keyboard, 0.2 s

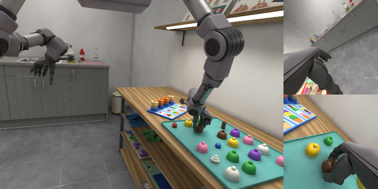R 340 401 853, 0 100 0, 76 0 65, 41, tips 15 18 124, 23 74 125, 5 74 125, -11 40 61, -27 38 55. L -499 203 913, -23 97 5, 75 21 -63, 96, tips 15 12 123, 26 -105 124, 5 -106 125, -16 -106 122, -40 -102 103. Base. Camera 1211, 2 27 96, 100 -8 0

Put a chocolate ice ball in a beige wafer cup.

R> a3 r31 w3 x15
